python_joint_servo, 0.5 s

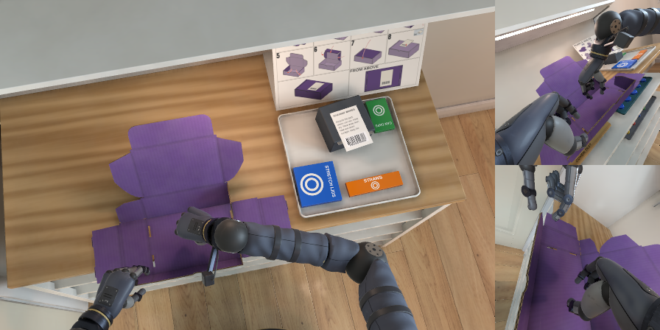R joints 53 10 -65 93 40 -71 12, 521 99 852, 9 -6 -99, 56 83 0, 18, tips 15 24 124, 15 70 125, 6 44 74, -10 40 66, -22 39 59. L joints -12 45 11 129 71 -58 -5, 431 237 901, 17 -38 -91, -84 43 -33, 18, tips 15 -23 124, 15 -70 125, 6 -43 74, -10 -41 66, -21 -40 60. Torso joints 665. Base. Camera 253 39 2115, 31 -9 -95, -25 -97 1
right.servo_j([0.930, 0.168, -1.140, 1.617, 0.691, -1.235, 0.211])
right.gripper.move(0.018)
right.move_thumb(0.015, 0.024, 0.124)
right.move_index(0.015, 0.070, 0.125)
right.move_middle(0.006, 0.044, 0.074)
right.move_ring(-0.010, 0.040, 0.066)
right.move_little(-0.022, 0.039, 0.059)
left.servo_j([-0.206, 0.779, 0.191, 2.250, 1.234, -1.005, -0.092])
left.gripper.move(0.018)
left.move_thumb(0.015, -0.023, 0.124)
left.move_index(0.015, -0.070, 0.125)
left.move_middle(0.006, -0.043, 0.074)
left.move_ring(-0.010, -0.041, 0.066)
left.move_little(-0.021, -0.040, 0.060)
torso.move(0.665)
base.move(0.000, 0.000, 0.000)

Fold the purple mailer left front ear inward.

right.servo_j([0.884, 0.133, -1.197, 1.506, 0.637, -1.119, 0.151])
right.move_thumb(0.015, 0.023, 0.124)
right.move_middle(0.006, 0.044, 0.073)
right.move_little(-0.022, 0.040, 0.058)
left.servo_j([-0.582, 0.514, 0.433, 2.171, 1.596, -0.785, -0.644])
left.move_thumb(0.015, -0.024, 0.124)
left.move_index(0.015, -0.069, 0.125)
left.move_little(-0.021, -0.040, 0.059)
